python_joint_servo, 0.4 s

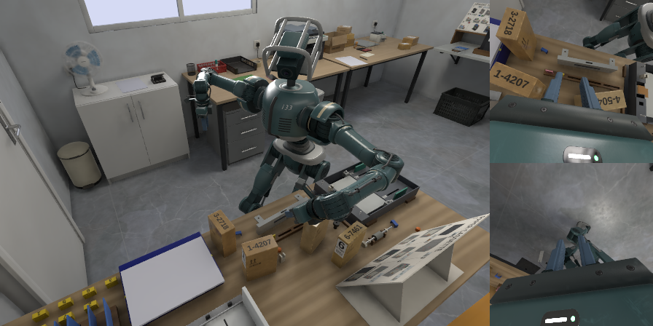R joints 120 83 -102 135 -75 100 -78, 295 -313 988, 0 0 -100, -76 -65 0, 26. L joints 92 72 -85 77 132 -99 90, 437 372 1005, -13 -67 -73, -98 19 -1, 34. Torso joints 339. Base. Camera 958 719 1673, -53 -59 -61, -73 68 -2
right.servo_j([2.089, 1.453, -1.776, 2.350, -1.306, 1.749, -1.366])
right.gripper.move(0.026)
left.servo_j([1.614, 1.254, -1.487, 1.342, 2.311, -1.731, 1.573])
left.gripper.move(0.034)
torso.move(0.339)
base.move(0.000, 0.000, 0.000)

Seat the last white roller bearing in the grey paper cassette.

right.servo_j([2.088, 1.453, -1.773, 2.350, -1.304, 1.751, -1.366])
left.servo_j([1.614, 1.254, -1.485, 1.343, 2.311, -1.733, 1.575])
torso.move(0.318)
